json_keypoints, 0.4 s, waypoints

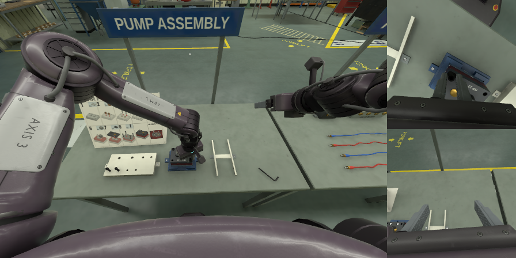R 477 -298 366, 70 6 -71, 8 -100 0, 92. L 413 1 84, 0 1 -100, -41 91 1, 18. Base. Camera 131 -6 675, 62 -2 -78, -4 -100 0
{"right": {"points": [392.8, -304.6, 451.4, 473.0, -242.1, 366.6, 481.6, -353.6, 366.3]}, "left": {"points": [413.3, 0.1, 204.2, 405.2, 17.9, 84.3, 420.7, -16.3, 84.1]}, "base": [0.0, 0.0, 0.000]}

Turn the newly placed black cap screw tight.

{"right": {"points": [392.2, -305.0, 451.5, 472.4, -242.6, 366.7, 481.0, -354.1, 366.5]}, "left": {"points": [412.0, -0.9, 204.7, 395.9, 9.3, 84.8, 428.3, -9.8, 84.7]}, "base": [0.0, 0.0, -0.001]}
